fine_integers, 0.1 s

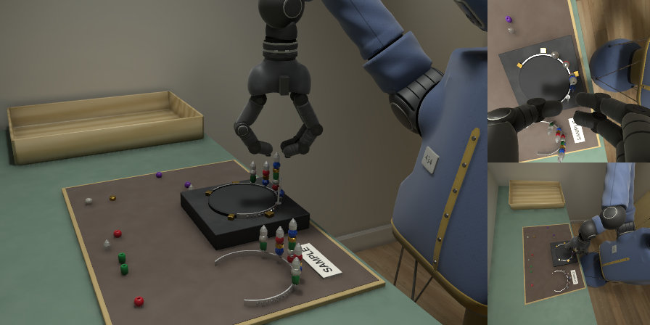R 511 4 925, 0 1 -100, -100 9 0, 17, tips 0 -21 159, 15 19 160, -15 18 160. Base. Camera 767 856 1262, -20 -91 -37, -98 22 0
51116,379,92494,-21196,23130,110,1673,0,-2080,15885,1517,1877,16044,-1517,1809,15981,0,0,0

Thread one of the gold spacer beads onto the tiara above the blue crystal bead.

54187,-1002,96493,-20464,23866,42,1714,0,-2103,15895,1517,1877,16042,-1517,1854,15978,-16,-24,-2
